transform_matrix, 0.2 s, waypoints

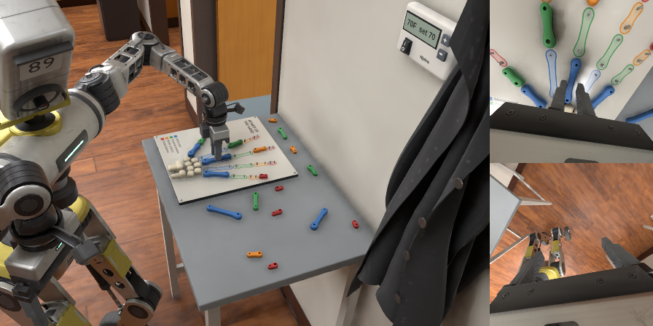R 265 -305 295, 0 0 -100, 0 -100 0, 110. L 301 399 42, 0 0 -100, 59 -81 0, 19. Base. Camera 644 -665 910, -18 76 -63, 97 24 1
right matrix: 1.000 -0.001 0.000 0.265 -0.001 -1.000 0.001 -0.305 0.000 -0.001 -1.000 0.295; gripper: 0.110
left matrix: 0.811 0.586 -0.002 0.301 0.586 -0.811 0.001 0.399 -0.001 -0.002 -1.000 0.042; gripper: 0.019
base: 0.000 0.000 0.000

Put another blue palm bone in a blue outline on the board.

right matrix: 1.000 -0.001 0.000 0.264 -0.001 -1.000 0.000 -0.305 0.000 0.000 -1.000 0.295
left matrix: 0.835 0.550 -0.002 0.306 0.550 -0.835 0.001 0.387 -0.001 -0.002 -1.000 0.057
